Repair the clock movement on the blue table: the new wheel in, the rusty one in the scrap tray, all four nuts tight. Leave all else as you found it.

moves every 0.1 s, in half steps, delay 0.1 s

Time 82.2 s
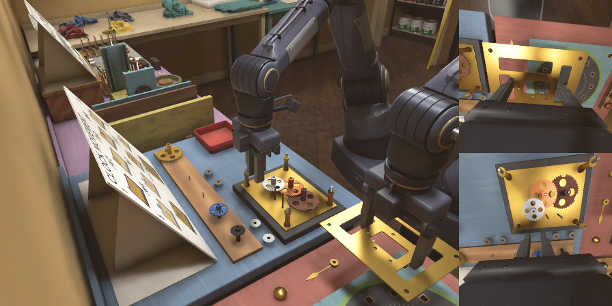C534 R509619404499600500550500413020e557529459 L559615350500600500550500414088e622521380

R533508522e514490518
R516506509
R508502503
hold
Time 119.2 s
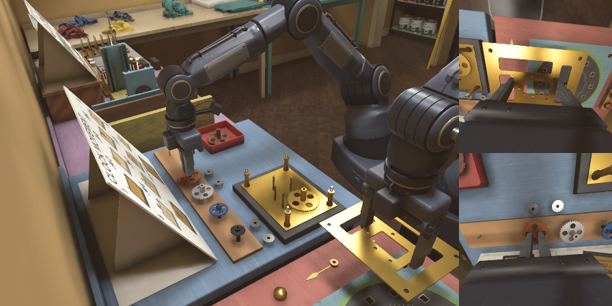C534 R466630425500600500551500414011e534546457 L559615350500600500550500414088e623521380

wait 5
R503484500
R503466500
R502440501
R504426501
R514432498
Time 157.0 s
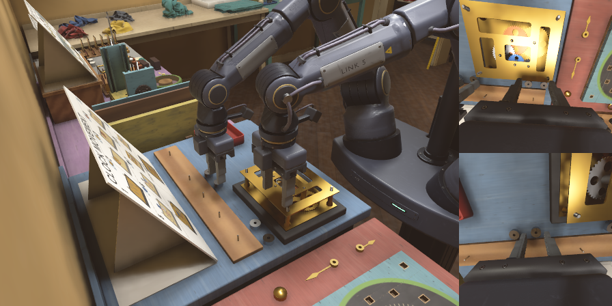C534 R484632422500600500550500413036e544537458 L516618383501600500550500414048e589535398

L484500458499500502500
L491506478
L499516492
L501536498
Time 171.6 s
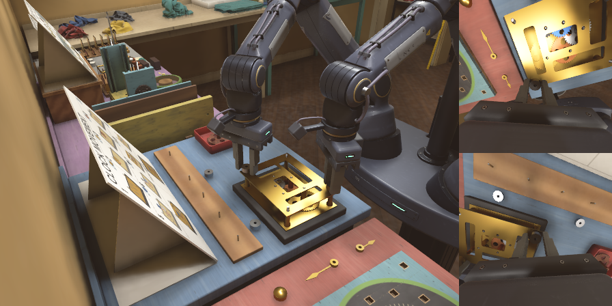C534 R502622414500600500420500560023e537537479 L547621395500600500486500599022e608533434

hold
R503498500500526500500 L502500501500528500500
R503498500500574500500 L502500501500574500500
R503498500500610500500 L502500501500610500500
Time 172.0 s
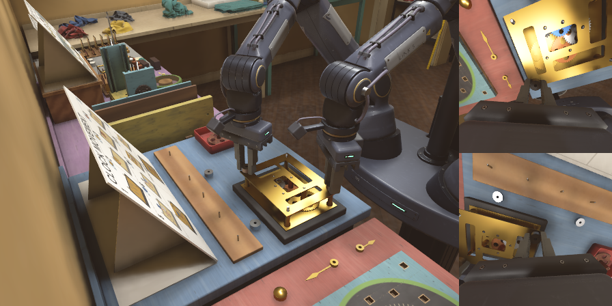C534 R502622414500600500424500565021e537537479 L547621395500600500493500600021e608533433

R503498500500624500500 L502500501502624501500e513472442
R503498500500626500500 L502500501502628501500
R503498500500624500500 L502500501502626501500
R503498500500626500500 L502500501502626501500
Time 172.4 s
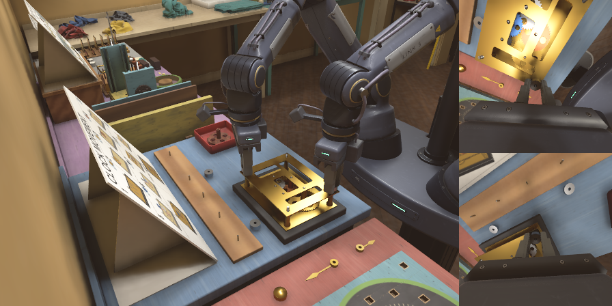C534 R502622414500600500497500600021e541534476 L547621395500600499569500573021e611527422

R503498500502624501500e523488475 L502500501503622500500
R503498500500626500500 L502500501503624500500
R503498500500624500500 L502500501502626501500
R503498500500624500500 L502500501500626500500
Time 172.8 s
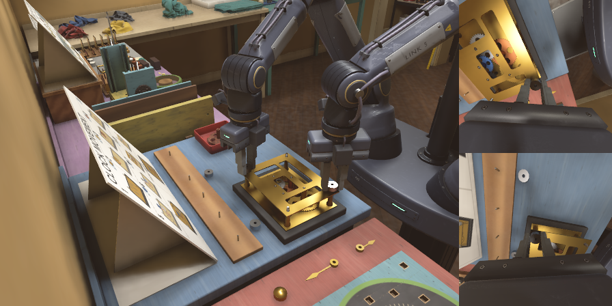C534 R502622414500600500577500564021e545532472 L547621395500600500600500491021e613523409

R503498500500626500500 L502498501500626500500
R503498500500626500500 L502498501500624500500e499498457
R503498500500624500500 L502498501501624498500
R503498500500624500500 L502498501501624498500
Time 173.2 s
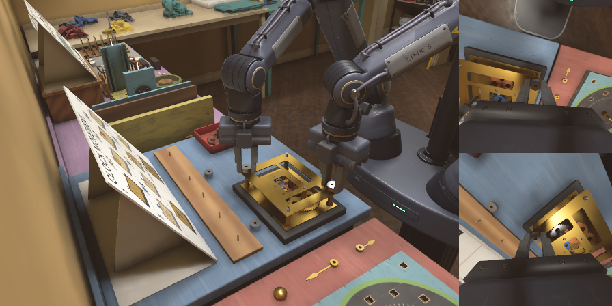C534 R502622414500600500598500480021e550530468 L547622395500600499555500416021e614522399

R503498500500624500500e525496469 L502498501500624500500
R503498500500624500500 L502498501502624501500
R503498500500622500500 L502498501502622501500
R503498500500624500500 L502498501500624500500e496504472
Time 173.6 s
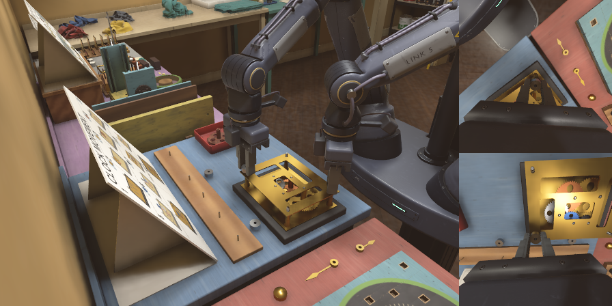C534 R502622414500600500545500411021e555529462 L547622395500600500469500405021e614522390

R503498500500626500500 L502498501500626500500
R503498500500624500500 L502498501500624500500
R503498500500622500500 L502498501500622500500
R503498500500622500500 L502498501500622500500
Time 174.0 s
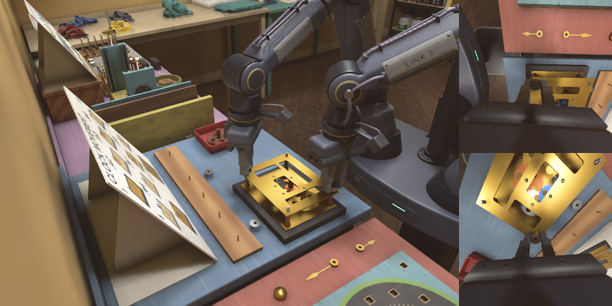C534 R502622414500600500458500409021e560529456 L547622395500600500406500466021e614523383

R503498500500624500500 L502498501501624498500
R503498500500626500500e530512455 L502498501501626498500e495508476
R503498500500624500500 L502498501500624500500
R503498500500622500500 L502498501500622500500
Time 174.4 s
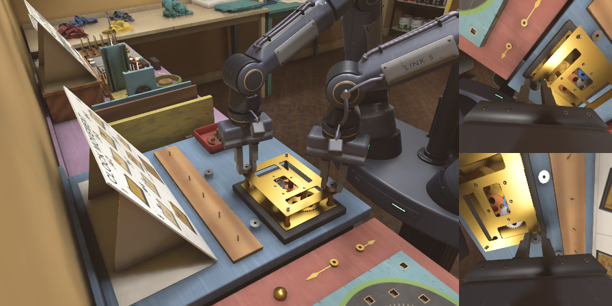C534 R502622414500600500403500476021e565530448 L547622395500600500414500552021e613525378

R503498500500624500500 L502498501500626500500
R503498500500600500514 L502498501500600500514
R503498500500550500511 L502498501500548500511
hold
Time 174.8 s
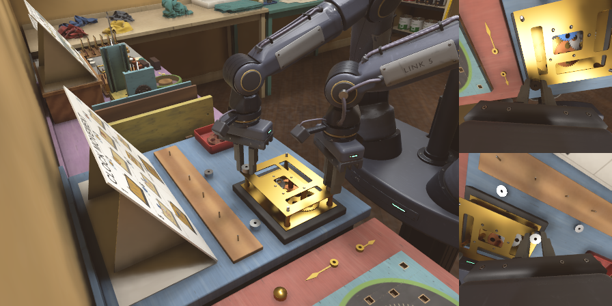C534 R502622414500600500416500555021e570534440 L547622395500600500480500598021e612526372

hold
L502500501500500500500
hold
R502498501500472500500 L502500501500474500500
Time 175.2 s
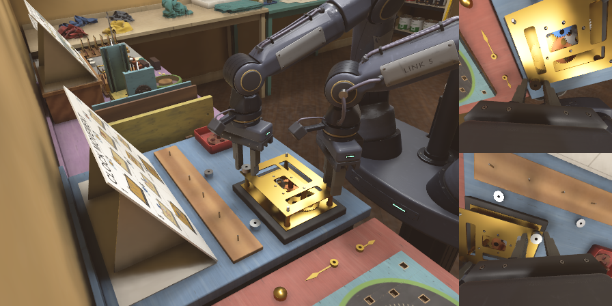C534 R503622414500600500420500560032e571534439 L547622395500600500486500599032e612527372

R502498501500426500500 L502498501500426500500
R500498503500390500500 L502498501500388500500e503490527
R500500503500378500500 L502498501500378500500
R502498501500374500500 L502498501500374500500
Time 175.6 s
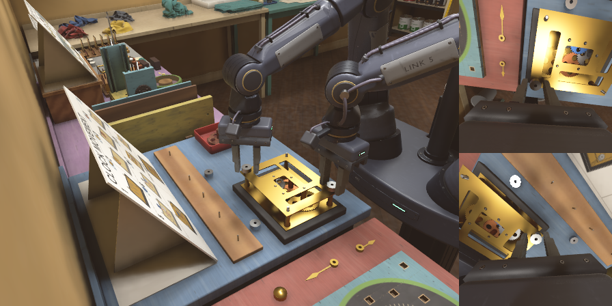C534 R502622414500600500400500508032e568532444 L547622395500600500435500576032e613526375

R502498501500376500500 L502500501500376500500
R502498501500378500500 L502500501500378500500
R502500501498378499500 L502500501500378500500
R502498501498374499500 L502498501500374500500e501494536
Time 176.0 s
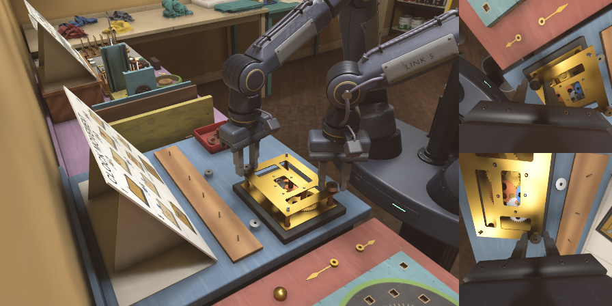C534 R503622414500600501431500427032e562530452 L547622395500600500400500497032e613524380

R502498501500376500500 L502498501500374500500
R502498501500376500500 L502498501500376500500
R503498500500376500500e478502523 L503500500500376500500
R502498501500374500500 L502500501500374500500
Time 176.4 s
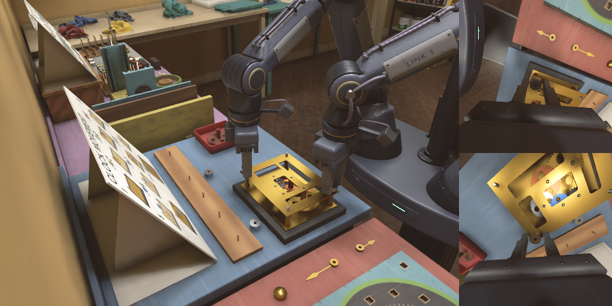C534 R502622414500600500514500401032e556529460 L547622395500600500440500420032e614523387

R502500501500376500500 L502498501500376500500
R502500501500374500500 L502498501501374498500e496498542
R502498501500378500500 L502498501501376498500
R502498501500376500500 L502498501500376500500
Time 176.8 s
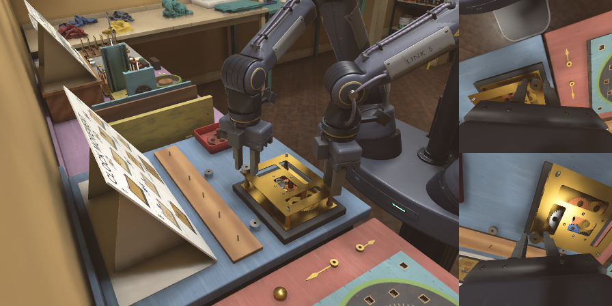C534 R502622414500600500586500449032e552530465 L547622395500600500525500403032e614522394

R503498500500374500500 L503500500498376499500
R503498500500376500500 L503500500500376500500
R502498501500376500500 L502500501500376500500e495506554
R502500501500376500500 L502498501500376500500
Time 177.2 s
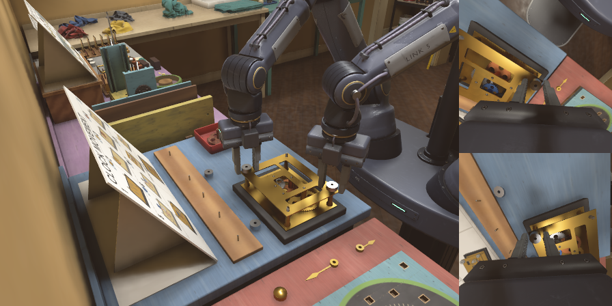C534 R502622414500600500593500536032e547531470 L547622395500600500592500460032e613522403

R502500501500378500500 L502498501500378500500
R503498500500378500500 L503500500500378500500
R503498500500376500500e483510513 L503500500498376499500
R503498500500376500500 L503500500498376499500
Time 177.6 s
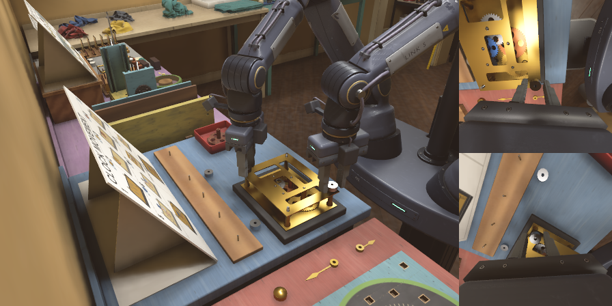C534 R502622414500600500530500595032e543533474 L547622395500600500589500546032e612524415

R503498500500374500500 L503498500500376500500
R500498500500374500500 L503500500500374500500e483532567
R500500500500374500500 L503500500500374500500
R503500500500404500500 L502500501500404500500
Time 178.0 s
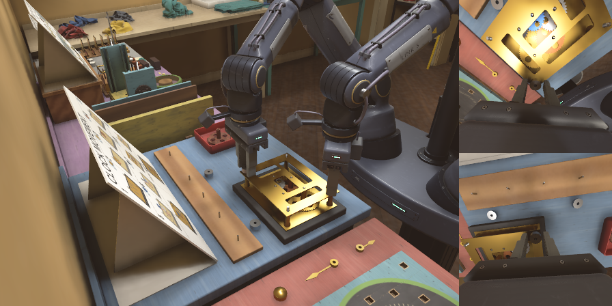C534 R502622414500600500444500583032e539535477 L547622395500600500519500598032e610530428

R503500500500452500500 L503498500500452500500
R503498500500486500500
hold
hold
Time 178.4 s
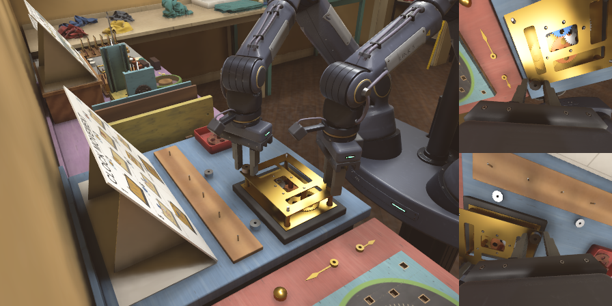C534 R502622414500600500420500560032e537537479 L547622395500600500486500599032e608533434

R503498500500500500468 L500500500500500500468
hold
L503498500
hold
hold
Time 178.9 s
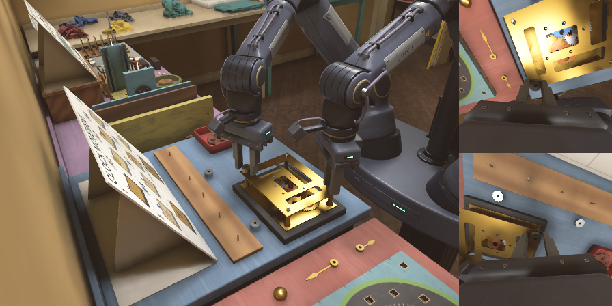C534 R502622414500600500420500560025e537537479 L546622395500600500486500599022e608534434

hold
R503498500500528500500 L504498501500528500500
R503500500500576500500 L504498501500574500500
R503500500500610500500 L504498501500610500500
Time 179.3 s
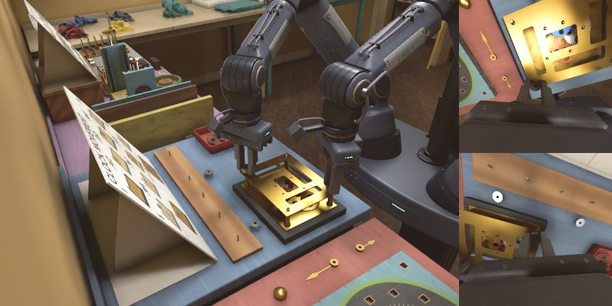C534 R502622414500600500424500565021e537537479 L546622395500600500493500600021e608533433

R503500500500622500500 L504498501500624500500
R503498500500624500500 L504498501502628501500
R503500500500626500500 L503498500502628501500
R503500500500624500500 L503498500502624501500
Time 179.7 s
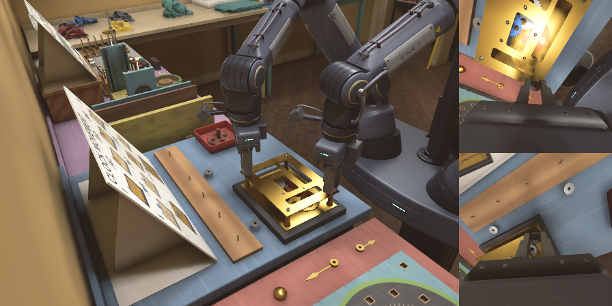C534 R502622414500600500498500600021e541534476 L547622395500600500569500572021e611527421

R503500500500624500500e523488475 L503498500502626501500e507484443
R503500500502624501500 L503498500500624500500
R503500500502624501500 L501498498500624500500
R503500500500624500500 L501498498500624500500
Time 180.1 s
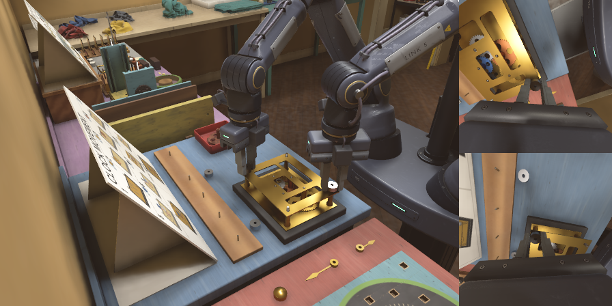C534 R502622414500600500577500564021e545532471 L547622395500600499600500491021e613523409

R503498500500626500500 L501498498500626500500
R503498500500626500500 L500498500500626500500
R503498500500626500500 L500498500501626498500
R503498500500624500500 L500498500501624498500
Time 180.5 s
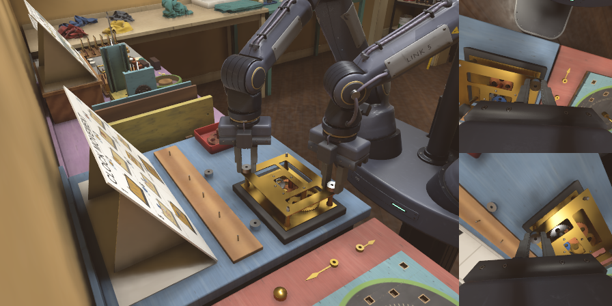C534 R502622414500600500598500480021e550530467 L547622395500600499555500416021e614522398

R503500500500624500500 L500498500500622500500e498502466
R503498500500622500500 L499498502502622501500
R503498500500622500500 L499498502502622501500
R503498500500626500500 L499498502502628501500
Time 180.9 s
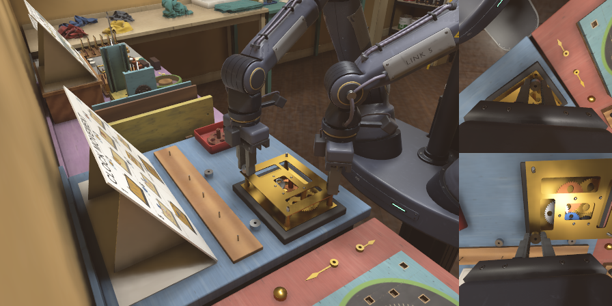C534 R502622414500600500546500411021e554529463 L547622395500600500470500405021e614522390

R503498500500624500500e527502463 L500498503502624501500
R503498500500624500500 L500498503502624501500
R503498500500626500500 L500498503503626500500e496506475
R503500500500624500500 L500498503501626498500
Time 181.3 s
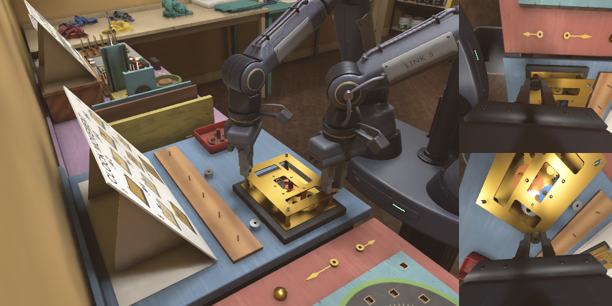C534 R502622414500600500459500409021e560529456 L547622395500600499407500464021e614524383

R503500500500626500500 L500498503500626500500
R503500500500626500500 L502498504500626500500
R503498500500622500500 L502498504500622500500
R503498500500622500500 L502498504500622500500
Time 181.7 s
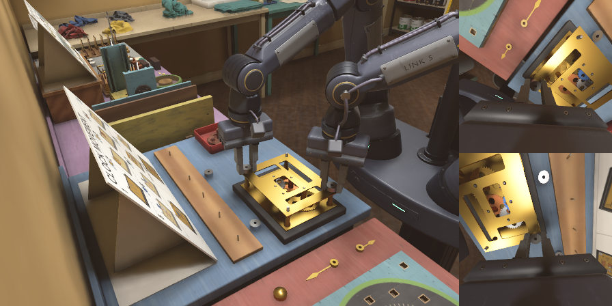C534 R502622414500600500403500476021e565530448 L547622395500600500415500552021e613525377

R503498500500624500500 L503498502500626500500
R503498500500598500515 L503498502501600498515e497506483
R503498500500548500511 L503496502501548498511
R503498500500516500500 L503496502500514500500
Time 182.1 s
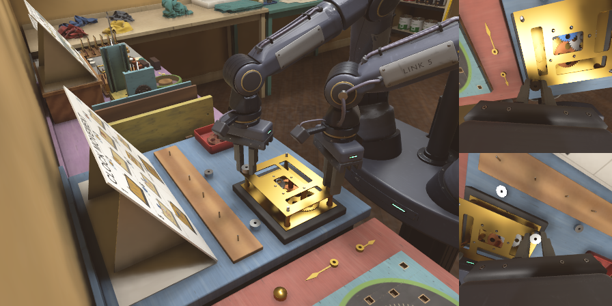C534 R502622414500600500416500555021e570533441 L547622395500600500480500598021e612527372

hold
hold
hold
R500500503500476500500 L500502500500476500500
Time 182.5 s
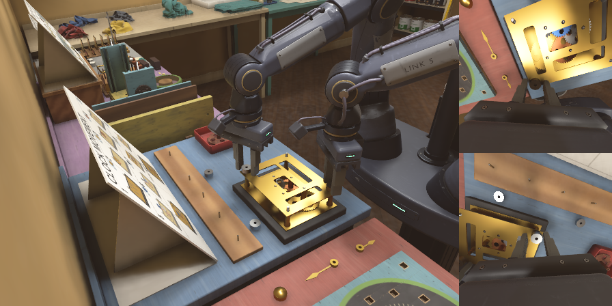C534 R503622414500600500420500561032e571534440 L547622395500600500486500599032e613526373

R500500503500434500500 L502500501500434500500
R500500503500402500500 L502498501500404500500
R502498501500390500500 L502498501500392500500
R502498501500390500500e478490531 L502500501500390500500
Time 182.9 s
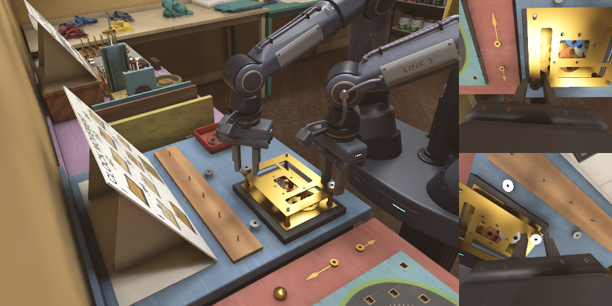C534 R502623414500600500403500525032e568532444 L547622395500600500450500586032e613526375

R502498501500390500500 L502500501500390500500
R502498501500392500500 L502498501500392500500
R502498501500392500500 L502498501500392500500
R502498501500414500468 L502498501500412500468e501494526
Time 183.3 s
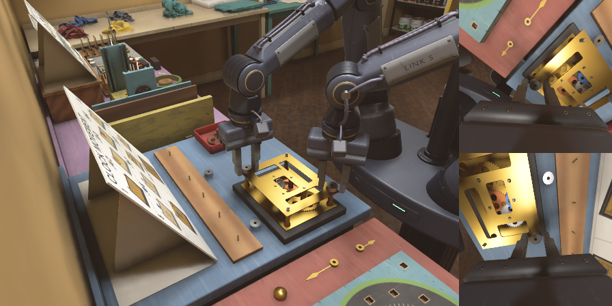C534 R502622414500600500414500449032e563530451 L547622395500600500403500526032e613524379

R502498501500456500500 L502500501500456500500
hold
hold
L503498500500500500500
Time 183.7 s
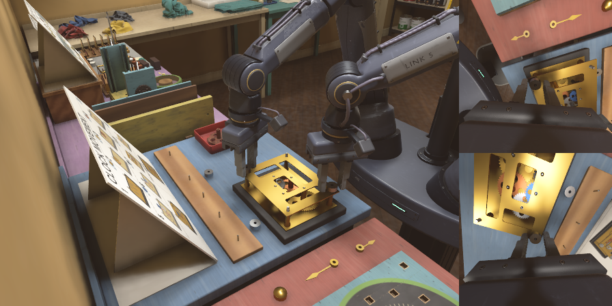C534 R502622414500600500440500420032e561529454 L547622395500600500401500486031e613524382

hold
hold
hold
R503498500500522500500 L502498501500522500500
R503498500500560500500 L502498501500560500500
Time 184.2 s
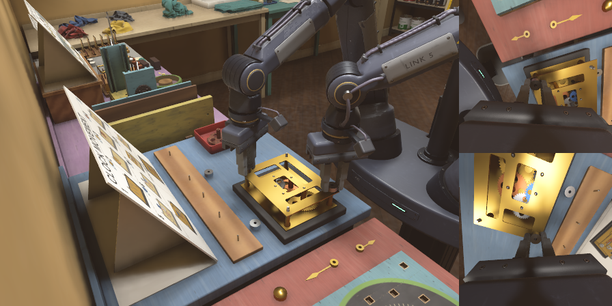C534 R502622414500600500440500420021e561529454 L547622395500600500401500486021e613524382

R503498500500590500500 L502498501500588500500
R503498500500600500500 L502498501500600500500
R503498500500602500500 L502498501500602500500
R503498500499604502500 L500498500500604500500
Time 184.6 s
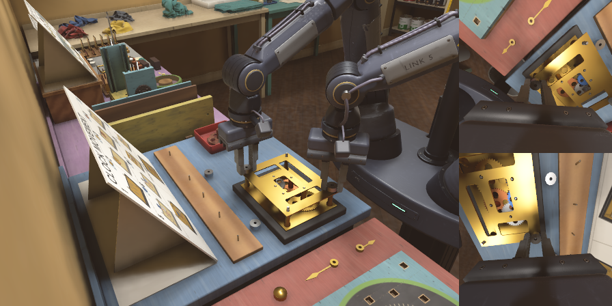C534 R502622414500600500408500461021e564530450 L547622395500600500407500538021e613525378

R502498501499580502500 L500498500500580500500
R503498502500544500500 L502498501502544501500
hold
R503498502 L503498502500504500500
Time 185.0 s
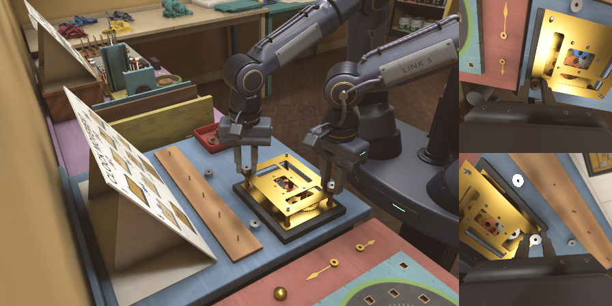C534 R502622414500600500401500514023e567531445 L547622395500600500440500580023e612526375

hold
hold
R503498502500500500515 L503498502500502500514
R503498502500500500513 L503498502500502500513
hold
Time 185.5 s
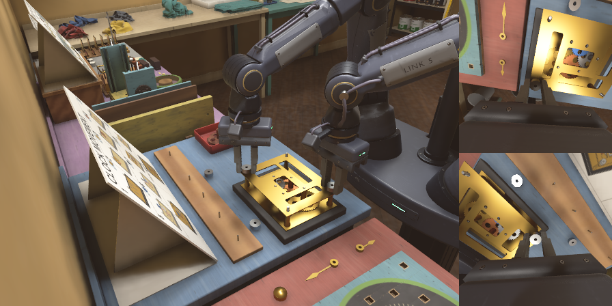C534 R502622414500600500401500515023e567531445 L547622395500600500441500581023e613526375

hold
R502500501
hold
R500494500500494500500e501502496 L500496500500492500500
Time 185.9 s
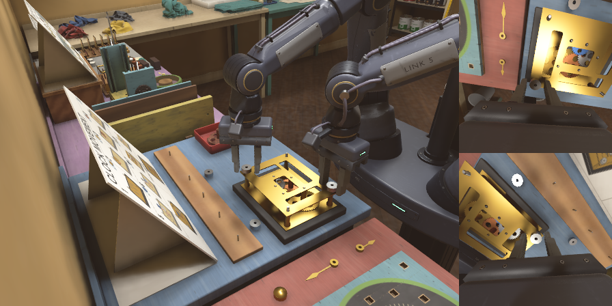C534 R503622414500600500401500515036e567531445 L547622395500600500441500581036e613526375

R502484501500484500500 L500488500500478500500
R502478501500466500500 L502480501499452502500
R502476501500444500500 L502478501499424502500
R496482505500426500500 L494482501500402500500e503492527
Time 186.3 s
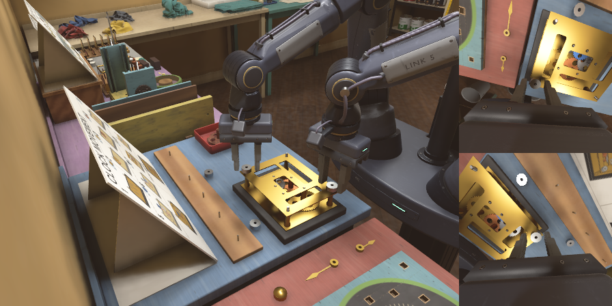C534 R503620414500600500400500503036e567531446 L547620395500600500429500570036e614525375

R489490512500420500500 L481492496501392498500
R475496521500420500500 L457498491500390500500
R458498534500418500500 L429500482500386500500
R442500545500418500500 L402500475500388500500
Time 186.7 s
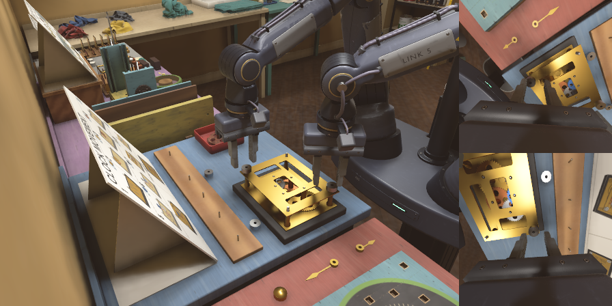C534 R500618416500600500413500450036e563529453 L542618394500600500400500503036e611524381

R430500555500416500500 L379500468500386500500
R427498556500416500500 L378500470500386500500
R435498551500416500500 L390500471500386500500
R452498539500416500500 L415498477500390500500e427554536
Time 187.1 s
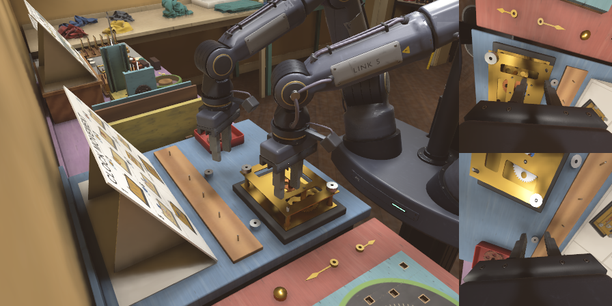C534 R486618426500600500457500410036e552531460 L519618388500600500430501429036e593532387

R468498526500416500500 L443498483499388502500
R484504515500418500500 L470504493499390502500
R496516505500420500500 L490516497499392502500
R500536500499434502500 L500536500500410500500
